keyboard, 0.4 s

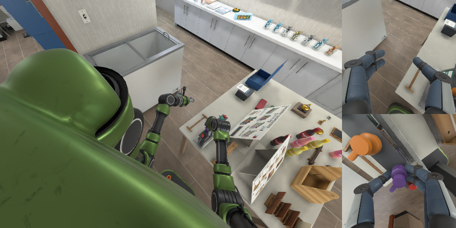R 263 836 358, 0 100 0, 5 0 -100, 25, tips 0 -23 145, 12 20 146, -12 20 146. L 102 702 559, 26 64 72, 94 0 -34, 61, tips 0 39 145, 12 -38 147, -12 -38 146. Base. Camera 1008, 0 86 51, 100 0 0

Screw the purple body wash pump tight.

R> s1 q20 z16 thumb 0 -10 0 index 0 10 0 middle 0 10 0
